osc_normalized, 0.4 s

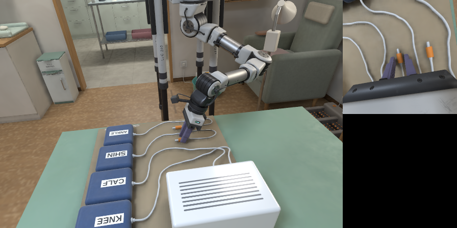R 709 -168 29, 3 -41 -91, -100 6 -5, 25. Base. Camera 1332 -296 574, -82 12 -57, 18 98 -6

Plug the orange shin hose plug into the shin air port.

[0.000, -0.007, -0.015, -0.006, 0.003, 0.000, 0.55, 0.000, 0.000, 0.000]
